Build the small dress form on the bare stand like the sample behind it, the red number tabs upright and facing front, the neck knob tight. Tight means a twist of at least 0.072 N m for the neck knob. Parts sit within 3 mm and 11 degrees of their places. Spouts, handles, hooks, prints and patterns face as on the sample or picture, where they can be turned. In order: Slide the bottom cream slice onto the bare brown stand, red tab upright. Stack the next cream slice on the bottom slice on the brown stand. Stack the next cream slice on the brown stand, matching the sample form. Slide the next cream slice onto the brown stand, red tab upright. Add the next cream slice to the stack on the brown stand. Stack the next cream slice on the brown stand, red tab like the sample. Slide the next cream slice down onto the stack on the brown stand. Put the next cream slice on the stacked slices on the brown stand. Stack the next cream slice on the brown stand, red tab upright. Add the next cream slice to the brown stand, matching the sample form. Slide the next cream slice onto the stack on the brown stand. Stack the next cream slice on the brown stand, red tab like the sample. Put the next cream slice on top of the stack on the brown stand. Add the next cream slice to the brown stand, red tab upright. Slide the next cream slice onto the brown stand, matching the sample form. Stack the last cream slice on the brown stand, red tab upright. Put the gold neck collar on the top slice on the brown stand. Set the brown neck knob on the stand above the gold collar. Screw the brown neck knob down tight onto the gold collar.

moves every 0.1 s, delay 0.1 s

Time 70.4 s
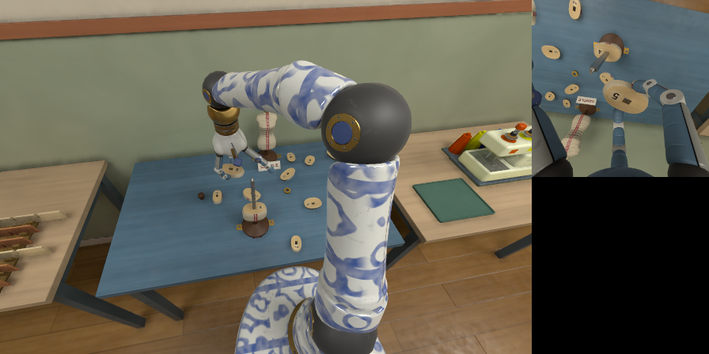C549 R477616361501600502401501513100t500389627i528513649m471513649e529535301

R514491502500482500500
R514492501500483500500
R517495501500488500500
R518498501500494500500
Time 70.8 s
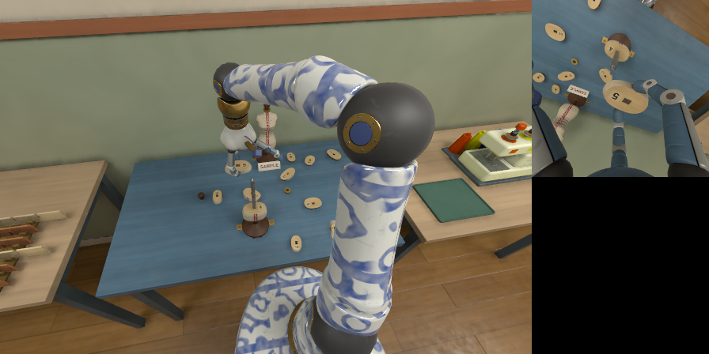C549 R484613362500600503401500488100t500389627i528513649m471513649e533534298

R512499501500498499500
R505499500
hold
R500500500
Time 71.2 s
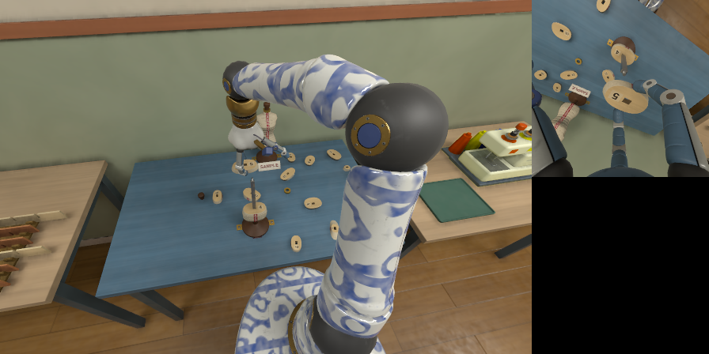C549 R487613362501600503401501486100t500389627i528513649m471513649e533533296

hold
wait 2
R506501494501499501500
R512502489501497502500
R513504488501498502500
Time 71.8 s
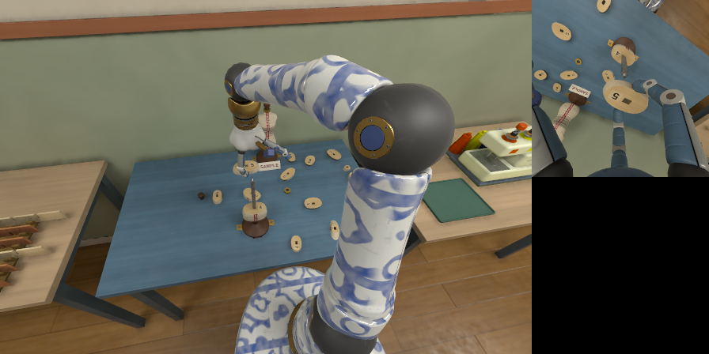C549 R489614360499600504401500484100t500389627i528513649m470513649e534532292

R509506492501498501500
R505508495
R503508497
R502509499499500501500
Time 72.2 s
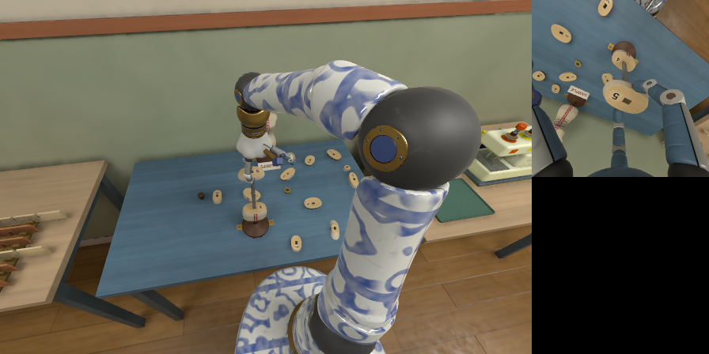C549 R492617357498600505402499483100t500389627i528513649m470513649e534530288

R500508500
R500507500500500500500
R500506500
hold
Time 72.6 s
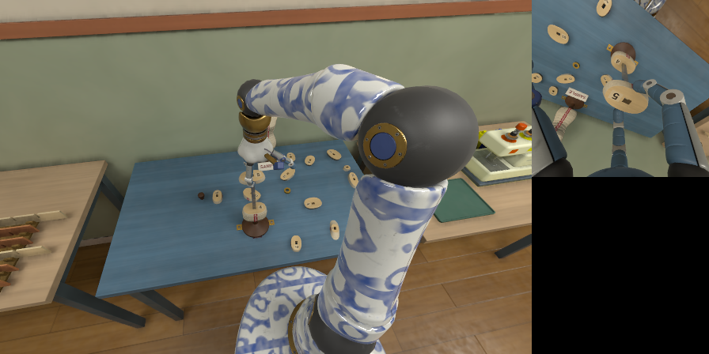C549 R492620357498600504402499483100t500389627i528513649m470513649e535531290

R500501500
hold
hold
R500505500
R500512500
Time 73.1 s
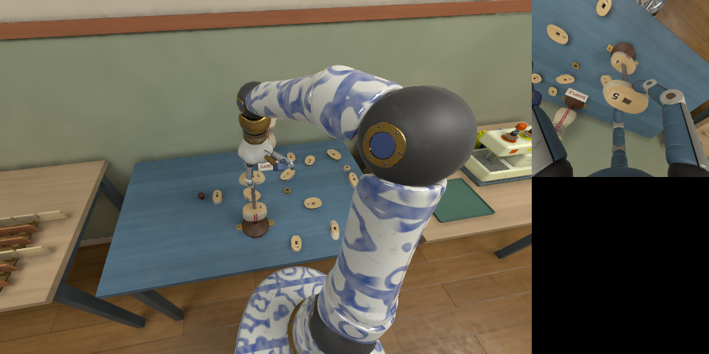C549 R492621357498600504402499483100t500389627i528513649m470513649e535531290

R501514500499500504500
R501514501499500508500
R502516501498500512500
R503518500497500515500
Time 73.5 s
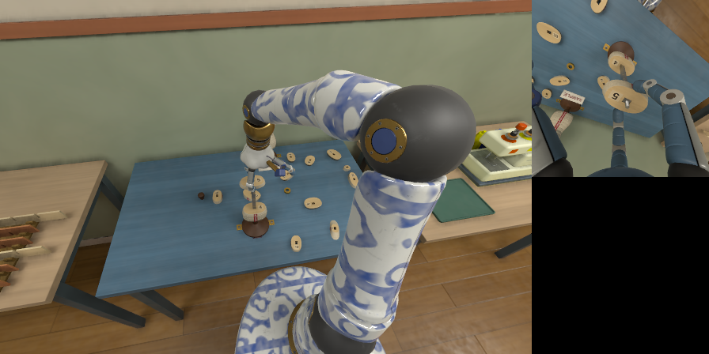C549 R492627357490599503402490483100t500389627i528513649m471512649e538532293

R503520501497500517500
R503521501497500517500
R502521500497500517500
R502523500497500516500
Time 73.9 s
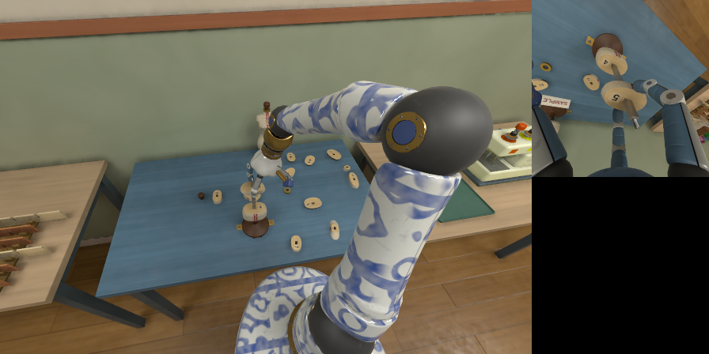C549 R492636358466594498408466483100t500389627i528513649m471512649e549536298

R501534501498500509500
R500544501
R499545500
R500540500501501500500
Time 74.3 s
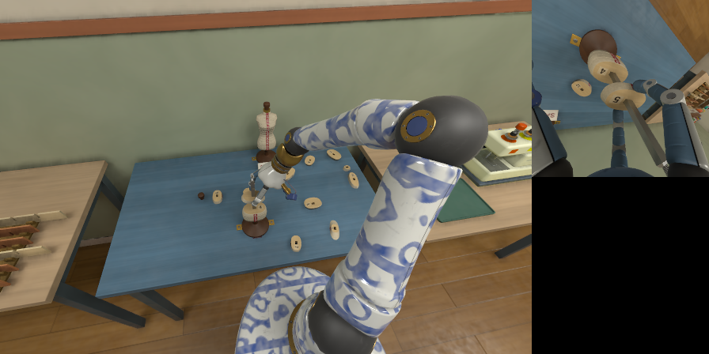C549 R493652358455589495412455484100t500389627i528513648m471512649e556545310

R500529500
R500518500
R500508500
R500502500500500500500
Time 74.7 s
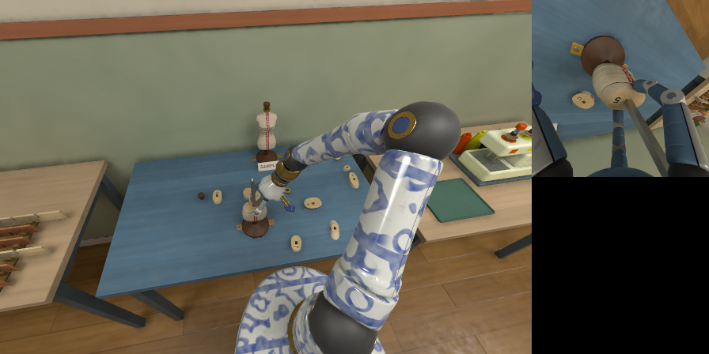C549 R493663358455589496412455485100t500389627i528514648m471513649e557550315

hold
hold
Ri511506500m489506500
hold
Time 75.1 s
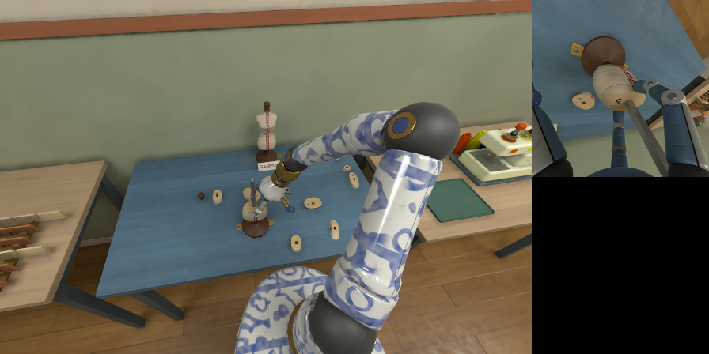C549 R493663358454589496412454485102t500389627i529515648m470514649e557550315

Ri511506500m488507500
Ri509506499m492505499
Ri502503499m499503499
R500500500i499501499m503502498
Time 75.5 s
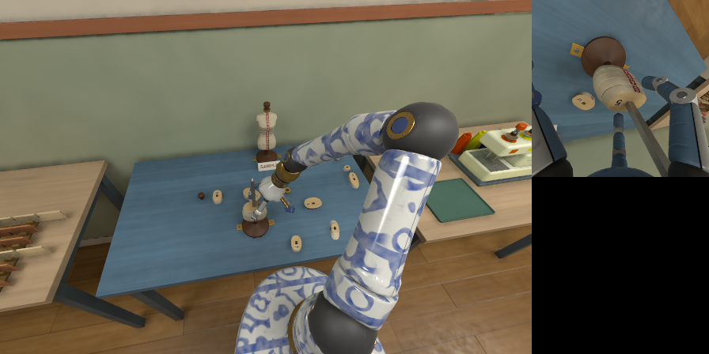C549 R493663358455589496412455485120t500389627i540522648m459521648e557550315

hold
hold
hold
Re496497499
Re486493498
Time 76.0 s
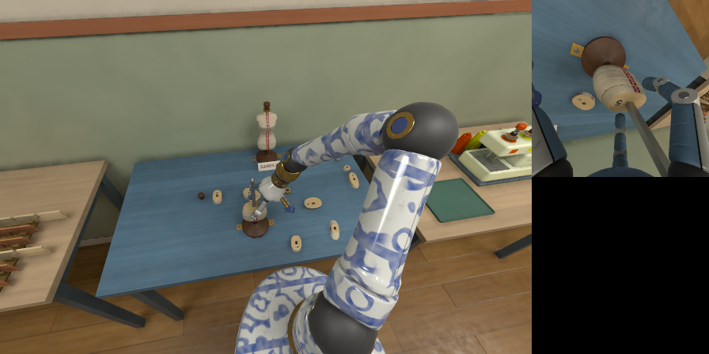C549 R493663358455589496412455485117t500389627i538521647m462521647e556550315

Re478490497
Re475489497
Re474490497
Re474492497
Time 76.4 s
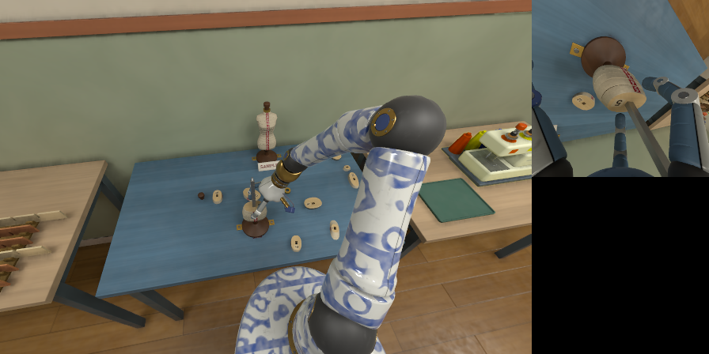C549 R492663358454589496412454485117t500389627i538521647m462521647e546545314

Re477494497
hold
hold
R503499500
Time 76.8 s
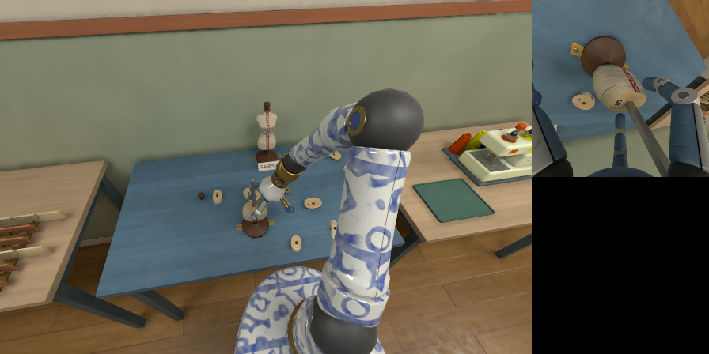C549 R492663358454589496412454485117t500389627i538521647m462521647e541544313

R511491502
R520483504500499499500
R525481510500494498500
R522483518500489497500
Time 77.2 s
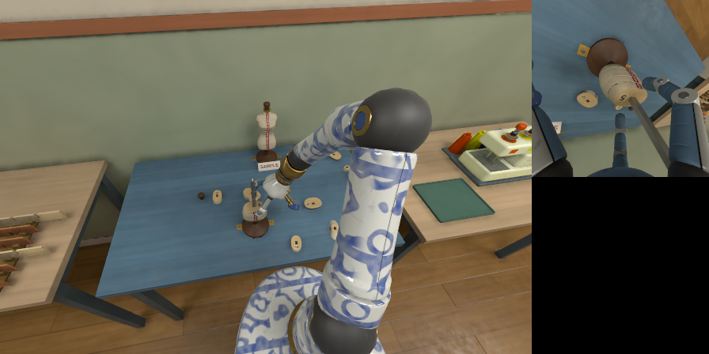C549 R499658359455589496412455483117t500389627i538521647m462521647e542541310

R509487526501485495500
R494491530501482494500
R482496530502482494500
R477500528502482495500
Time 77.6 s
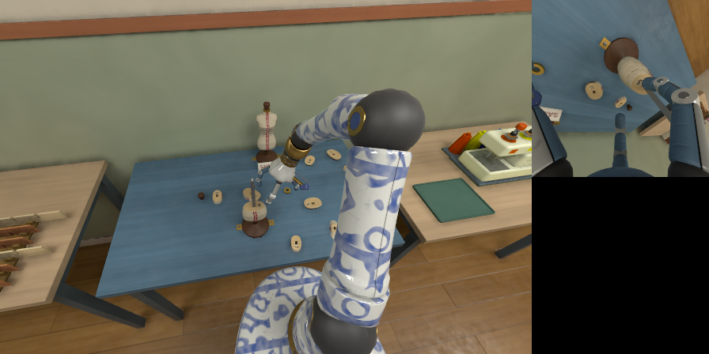C549 R501653370464592487416462462117t500389627i538521647m462521647e538547317

R474501525503481495500
R473504523504482495500
R470505520504482496500
R469506518504482496500
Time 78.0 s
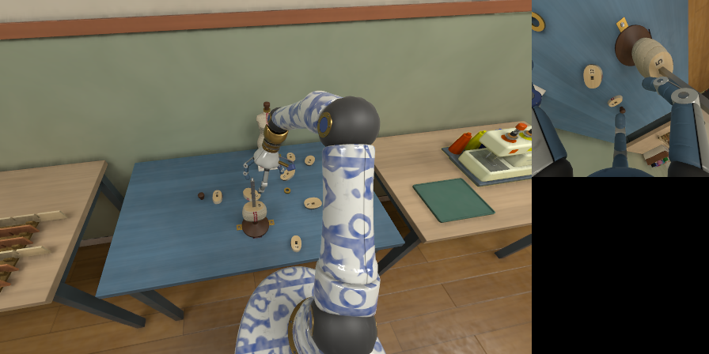C549 R490654381476595482427470438117t500389627i538521647m462522647e529556327

R469508516504482496500
R468509515504482496500
R468509513505482497500
R468510511506482497500
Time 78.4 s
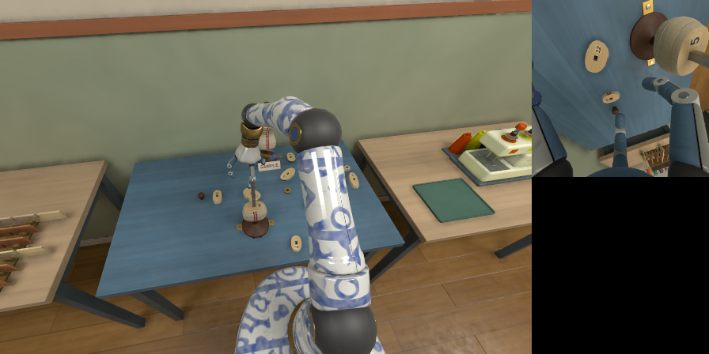C549 R476658388487597482446478419117t500389627i538521647m462522647e518566333

R467511509506482498500
R467512508505482498500
R468513507506481498500
R469515505506482498500
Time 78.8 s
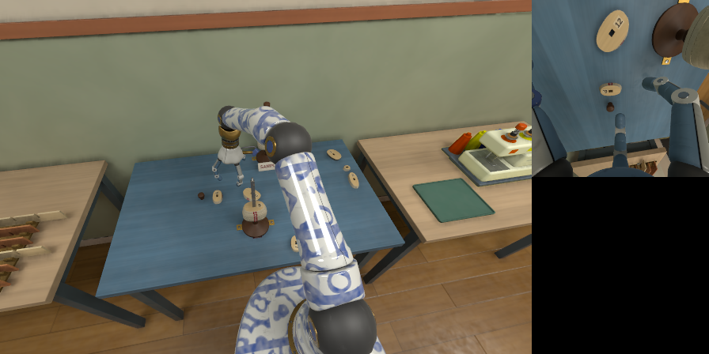C549 R462663392495599487470486406117t500389627i538521647m462522647e506577335

R470518503506482499500
R472522503506482499500
R478526502506482500500
R483529500506483500500
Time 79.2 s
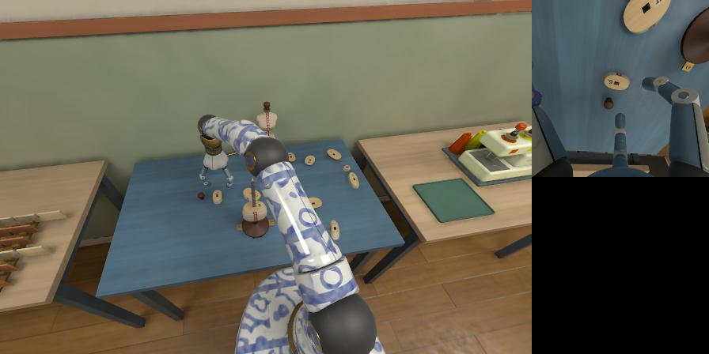C549 R450672394500600494497494400117t500389627i538521647m462522647e497586335

R489528500505488500500
R495524500503494501500
R498514500
R500504500
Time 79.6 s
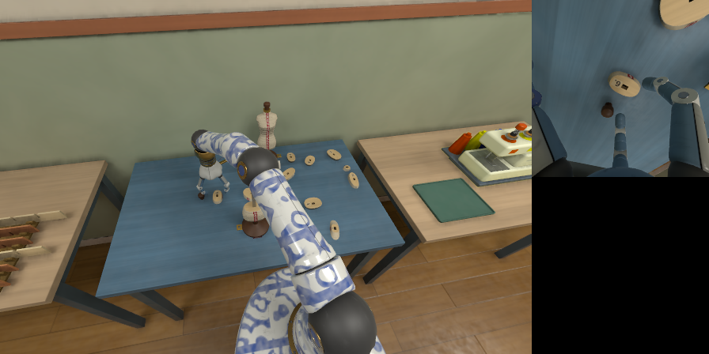C549 R446683394500600499513499401117t500389627i538521647m462522647e494591336

hold
R500500500500500500500
hold
R500499500
